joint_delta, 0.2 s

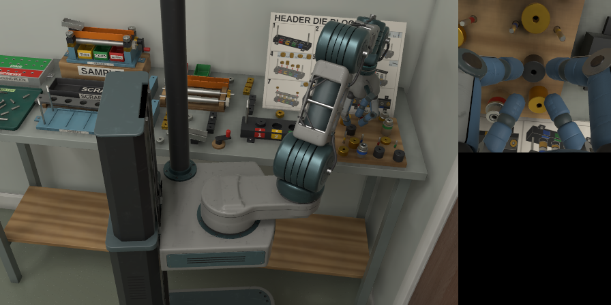R joints -1 -55 22 94 0 64 -76, 452 338 78, 0 0 -100, -67 74 0, 39, tips 0 -29 157, 29 0 157, 0 29 158, -29 0 157. Torso joints 544. Base. Camera -25 -837 963, 7 75 -65, 100 -7 3

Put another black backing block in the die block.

R505495515518499466503499t500502500i498500500m500498500r502500500 B500500500
